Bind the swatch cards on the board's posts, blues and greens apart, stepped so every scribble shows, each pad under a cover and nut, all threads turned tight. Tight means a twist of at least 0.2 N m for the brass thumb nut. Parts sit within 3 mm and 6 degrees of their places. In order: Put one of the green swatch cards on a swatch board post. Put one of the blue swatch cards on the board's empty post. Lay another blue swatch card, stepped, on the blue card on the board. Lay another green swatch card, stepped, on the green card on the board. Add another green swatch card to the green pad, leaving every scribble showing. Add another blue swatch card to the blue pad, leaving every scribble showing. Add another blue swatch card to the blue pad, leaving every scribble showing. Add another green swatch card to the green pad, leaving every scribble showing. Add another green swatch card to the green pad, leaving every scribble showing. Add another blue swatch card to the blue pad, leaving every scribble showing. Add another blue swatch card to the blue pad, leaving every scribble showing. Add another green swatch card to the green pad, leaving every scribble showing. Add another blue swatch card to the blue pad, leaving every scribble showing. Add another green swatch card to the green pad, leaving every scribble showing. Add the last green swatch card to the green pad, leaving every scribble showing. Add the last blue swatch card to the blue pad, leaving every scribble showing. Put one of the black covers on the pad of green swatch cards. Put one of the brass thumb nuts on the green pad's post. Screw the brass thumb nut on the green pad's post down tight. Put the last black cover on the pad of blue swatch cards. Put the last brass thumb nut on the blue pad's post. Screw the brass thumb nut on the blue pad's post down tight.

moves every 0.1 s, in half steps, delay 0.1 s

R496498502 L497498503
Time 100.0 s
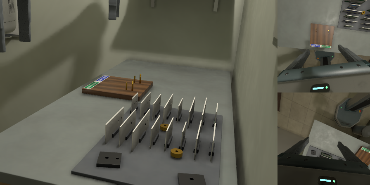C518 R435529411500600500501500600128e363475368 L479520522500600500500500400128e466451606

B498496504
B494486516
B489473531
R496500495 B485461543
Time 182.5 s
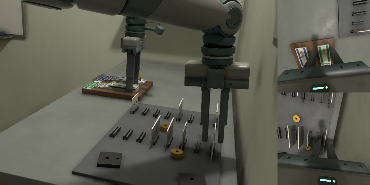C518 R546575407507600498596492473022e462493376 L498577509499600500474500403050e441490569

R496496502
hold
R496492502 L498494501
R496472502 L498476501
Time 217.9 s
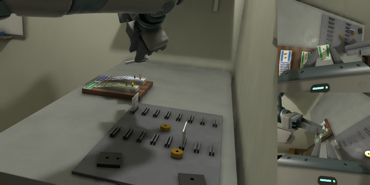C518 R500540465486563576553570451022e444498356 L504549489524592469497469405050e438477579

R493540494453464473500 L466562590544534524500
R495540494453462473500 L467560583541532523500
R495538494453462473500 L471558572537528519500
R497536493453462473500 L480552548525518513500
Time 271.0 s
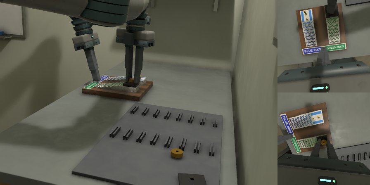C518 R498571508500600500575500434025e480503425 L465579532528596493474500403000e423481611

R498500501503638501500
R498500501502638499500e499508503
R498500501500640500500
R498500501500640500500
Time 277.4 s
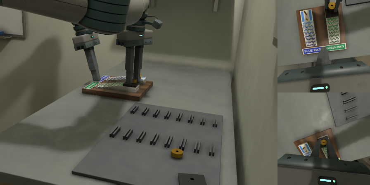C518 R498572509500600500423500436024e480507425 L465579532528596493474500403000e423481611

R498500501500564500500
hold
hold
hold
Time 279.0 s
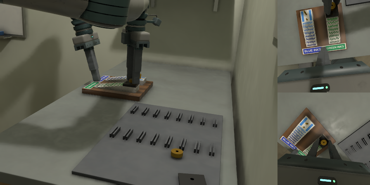C518 R498572509500600500551500414038e480504425 L465579532528596493474500403000e423481611

R498498501500364500500
R498498501500364500500
R498498501500364500500
R497498499500364500500
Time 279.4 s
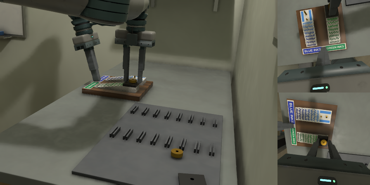C518 R498572509500600500598500480038e481503425 L465579532528596493474500403000e423481611

R497498499500364500500
R497498499500364500500
R498498501499362498500e502486504
R498498501499362498500
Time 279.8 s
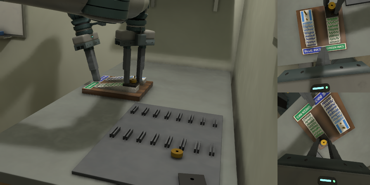C518 R498572508500600500580500560038e481501425 L465579532528596493474500403000e423481611

R498498501500364500500
R498496501500364500500
R497498499500364500500
R497498499500364500500
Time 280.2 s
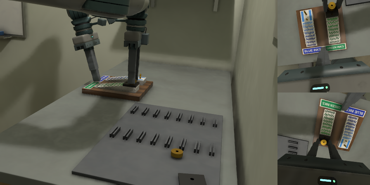C518 R498571509500600500509499600038e481499425 L465579532528596493474500403000e423481611

R497498499499364498500
R498498501499370498500
R498498501500438500500
R498498501500528500475
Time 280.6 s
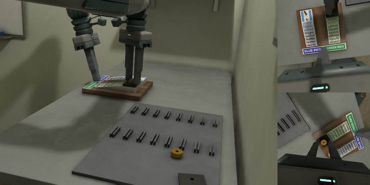C518 R498572508500600500435500576038e481498425 L465579532528596493474500403000e423481611

R498498501500598500500
R498498501500628500500e501502506
R498498501500636500500
R498498501500636500500
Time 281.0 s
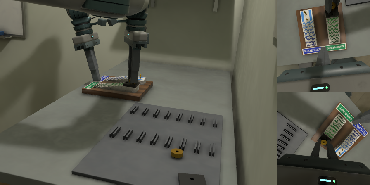C518 R498571509500600500484500599025e481499425 L465579532528596493474500403000e423481611

R498498501500636500500
R498498501501636502500
R498498501501638502500
R498498501500638500500
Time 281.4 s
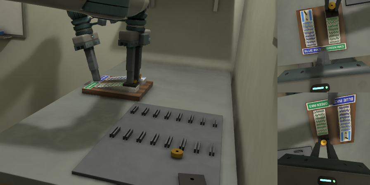C518 R498571509500600500562500578025e481500425 L465579532528596493474500403000e423481611

R498498501500636500500
R498498501500636500500
R498498501500636500500e500506504
R498498501500638500500
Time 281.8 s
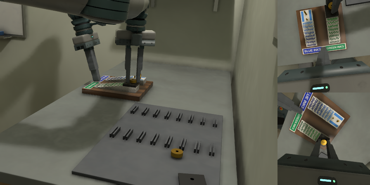C518 R498572509500600500600500506024e481502425 L465579532528596493474500403000e423481611

R498498501500638500500
R498498501502636499500
R498498501502636499500
R498498501503636501500
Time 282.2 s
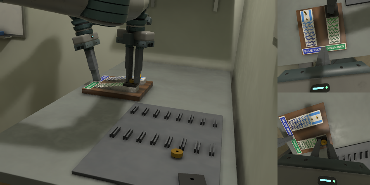C518 R498572509500600500571500430024e481503425 L465579532528596493474500403000e423481611

R498498501501636502500
R498500501501636502500
R498500501500638500500e499508503
R498500501500638500500
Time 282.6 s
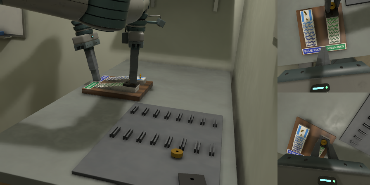C518 R498572509500600500496500400024e480506425 L465579532528596493474500403000e423481611

R498500501500638500500
R498500501500636500500
R498500501500636500500
R498500501500608500500
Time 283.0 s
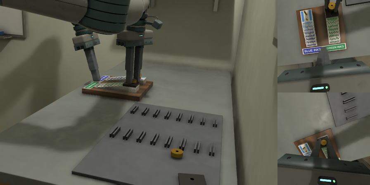C518 R498572509500600500423500436025e480507425 L465579532528596493474500403000e423481611

R498500501500564500500
hold
hold
hold
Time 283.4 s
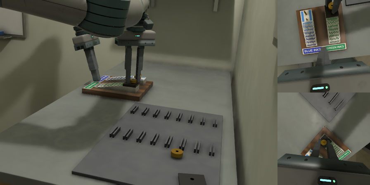C518 R498572509500600500405500469024e480509426 L465579532528596493474500403000e423481611

R498498501500504500500
R498498501500514500500
R498498501500524500500
hold
R497498499500512500500
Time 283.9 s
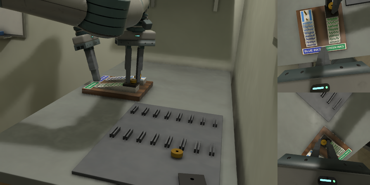C518 R498572509500600500403500475024e480509426 L465579532528596493474500403000e423481611

hold
hold
hold
R497498499500504500520
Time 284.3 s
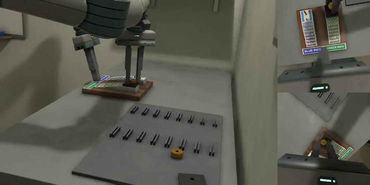C518 R498572509500600500402500479024e480509426 L465579532528596493474500403000e423481611

hold
hold
hold
R498486501
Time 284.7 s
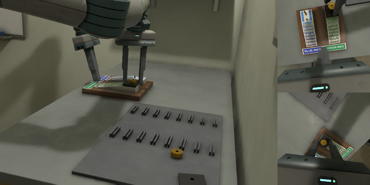C518 R498572508500600500402500481044e480509425 L465579532528596493474500403000e423481611

R498464501
R502440486
R506424460
R515434425500488500500
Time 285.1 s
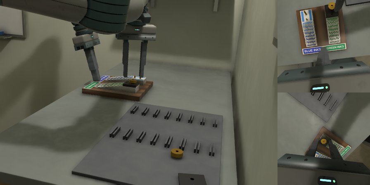C518 R499565507500600500402500481044e480507425 L465579532528596492474500403000e423481611

R524462391499468498500
R527490370500444500524
R529504363500420500500
R529508364500402500500
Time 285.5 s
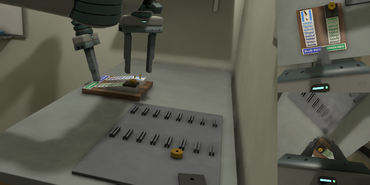C518 R503559488500600501409501459068e478502410 L465579532528596493474500403000e423481611

R528508367499394498500e462486399
R527508370497392499500
R526508372497394499500
R526508372498394501500
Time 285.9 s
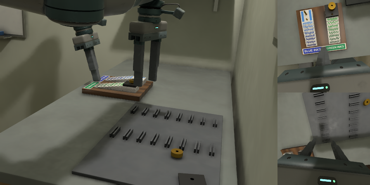C518 R508561464500600501451501413068e470500391 L465579532528596493474500403000e423481611

R526508372500396500500
R527508374500396500500
R527508374499396498500
R527506374499396498500
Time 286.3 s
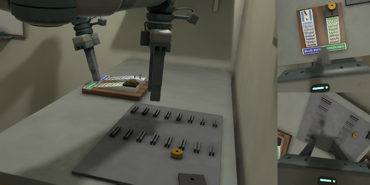C518 R514563442500600501513501401068e462499376 L465579532528596493474500403000e423481611

R525506375499396498500
R526506377499398498500e460490454
R525508379499400498500e465486461
R525508379499400498500e467490466
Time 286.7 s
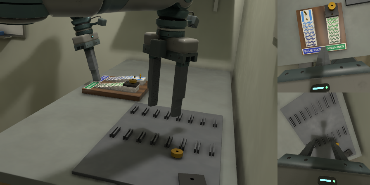C518 R519564419500600501569501427068e453498366 L465579532528596493474500403000e423481611

R525508379499400498500
R526506377497406499500
R527508368497420499500
R528510367497440499500
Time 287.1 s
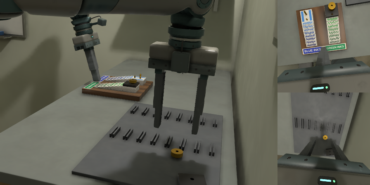C518 R524566397500600501598500478068e447497360 L465579532528596493474500403000e423481611

R526518372500466500500
R521526401
R512536438
R506536473
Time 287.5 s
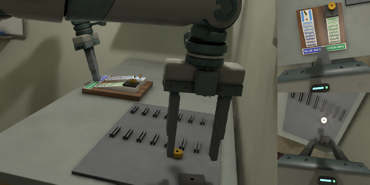C518 R528570376499600501600501498068e445497357 L465579532528596493474500403000e423481612

hold
R498508501497500499500
hold
hold
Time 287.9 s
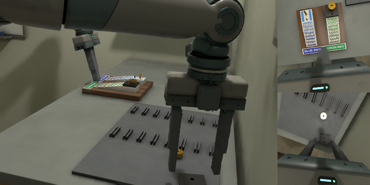C518 R529574374500600500600501498068e445499358 L465579532528596493474500403000e423481612

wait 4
R497496503
hold
hold
hold
R500502504499502498500
R501508508499504498500
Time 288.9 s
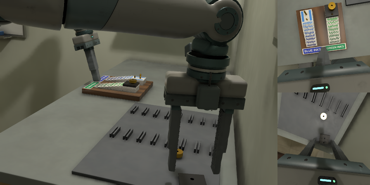C518 R529574374500600500600500498068e445499358 L465579532528596493474500403000e423481612

R501516508
R501518506500504500500
R497518503
R497516503
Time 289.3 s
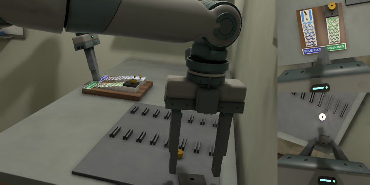C518 R529577375500600500600500496068e446500358 L465579532528596493474500403000e423481612

R498516501
R498516501
R498514501
R496512502
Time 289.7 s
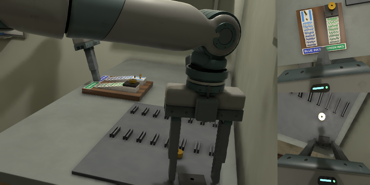C518 R530580376500600500600500496068e446501359 L465579532528596493474500403000e423481612

hold
R496502502500500500460
R498498501500500500460
R498496501500500500460
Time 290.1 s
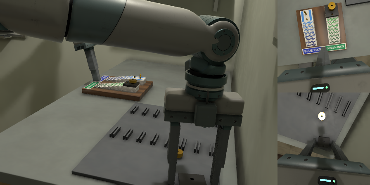C518 R529582376500600500600500496060e446502359 L465579532528596493474500403000e423481612

R498496501499500498490
R498492501499500498490
R496472502500500500490
R497448503
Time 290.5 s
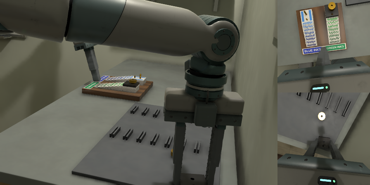C518 R529582376500600500600500496049e446502359 L465579532528596493474500403000e423481612

R495422513
R493410529500502500500
R485422566500510500500
R478444604500522500500e514484511
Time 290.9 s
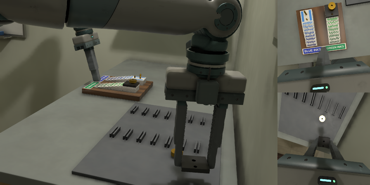C518 R529571377500600500600500495049e445498358 L465579532528596493474500403000e423481612

R472468635500536500500e525492522
R469484647501548502500e534498531
R467492653501554502500
R468494654503556501500
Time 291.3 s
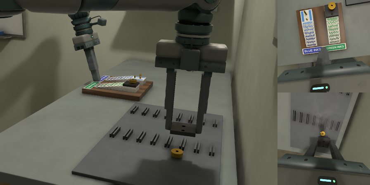C518 R525564398501600499597499476049e448496360 L465579532528596493474500403000e423481612

R468494654502558499500
R468496654502558499500
R468496654501558502500
R468496654501558502500
